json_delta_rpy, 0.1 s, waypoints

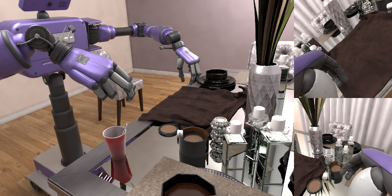R 808 -191 274, -2 51 -86, 100 7 2, 104, tips 26 18 218, 41 150 220, 11 147 219, -17 70 116, -37 69 104. L 741 612 83, 0 0 -100, -98 21 0, 58, tips 26 -39 218, 41 -124 219, 11 -124 219, -17 -70 115, -37 -68 104. Camera 1415 -779 568, -57 74 -37, 81 58 -8

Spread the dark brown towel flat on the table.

{"right": {"position": {"x": -19.7, "y": 62.7, "z": 0.0}, "rotation": {"roll": -8.1, "pitch": -0.2, "yaw": 2.5}, "grip": 0.47, "thumb": {"thumb_x": 0.0, "thumb_y": 12.0, "thumb_z": -0.1}, "index": {"index_x": 0.0, "index_y": -15.5, "index_z": 0.0}, "middle": {"middle_x": 0.0, "middle_y": -16.0, "middle_z": 0.0}, "ring": {"ring_x": -0.1, "ring_y": 0.1, "ring_z": -0.9}, "little": {"little_x": -0.6, "little_y": 1.0, "little_z": -0.9}}, "left": {"position": {"x": 0.9, "y": -0.1, "z": -0.5}, "rotation": {"roll": 0.2, "pitch": -0.3, "yaw": -0.6}, "thumb": {"thumb_x": 0.2, "thumb_y": 0.1, "thumb_z": 0.0}, "index": {"index_x": 0.0, "index_y": 0.4, "index_z": 0.0}, "middle": {"middle_x": 0.0, "middle_y": 0.4, "middle_z": 0.0}, "ring": {"ring_x": 0.0, "ring_y": 0.0, "ring_z": -0.2}, "little": {"little_x": -0.2, "little_y": 0.0, "little_z": -0.3}}}
